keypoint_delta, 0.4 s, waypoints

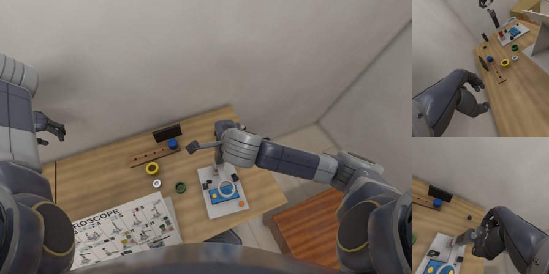R 48 539 281, 0 100 2, -9 -2 100, 18, tips 17 24 107, 17 68 108, 6 45 63, -10 42 56, -22 42 51. L -527 550 302, 1 100 1, -90 1 -44, 34, tips 15 -22 124, 24 -71 126, 6 -71 125, -10 -40 66, -21 -39 60. Base. Head 0 60. Camera 853, 0 87 49, 100 0 0

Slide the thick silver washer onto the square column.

R502516502499501515502501485t500505498i501493497m500500500r500499501l500500500 L499500500505501501497501497t499500500m500499500r500500500l500500500 B500500500 E500500
